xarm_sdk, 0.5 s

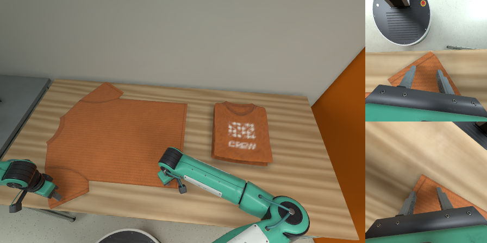R 446 -260 45, 0 0 -100, -66 75 0, 50. L 331 228 50, -10 0 -100, 21 98 -2, 50. Base. Camera 183 -317 884, 56 4 -83, 9 -100 1
right.set_servo_cartesian([445.9, -259.8, 45.4, -179.9, 0.2, -138.4])
right.set_gripper_position(385)
left.set_servo_cartesian([330.9, 227.9, 50.0, -178.6, -5.4, 168.0])
left.set_gripper_position(390)
base.move(0.0, 0.0, 0.0)

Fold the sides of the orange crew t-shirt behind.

right.set_servo_cartesian([446.1, -260.9, 40.4, -179.6, 0.4, -137.6])
left.set_servo_cartesian([324.9, 229.1, 44.3, -178.6, -5.5, 167.9])
base.move(0.0, 0.1, 0.0)
